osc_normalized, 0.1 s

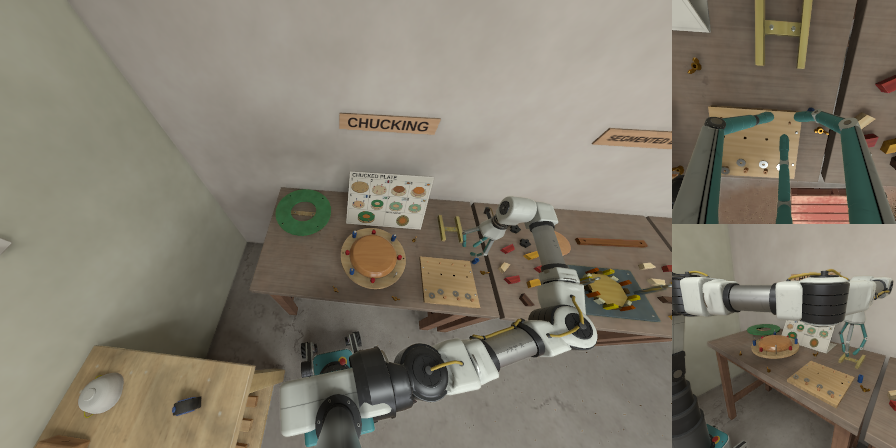R 410 -679 109, 0 0 -100, -67 -74 0, 36, tips 0 -25 200, 21 12 199, -21 12 200. Base. Head -10 58. Camera 87 -24 1006, 52 -9 -85, -17 -98 -1

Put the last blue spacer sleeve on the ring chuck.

[-0.037, -0.089, -0.046, 0.000, 0.000, 0.000, 0.59, 0.000, 0.000, 0.000, 0.000, 0.000, 0.000, 0.000, 0.000, 0.000, 0.000, 0.000, 0.000, 0.000, 0.000]
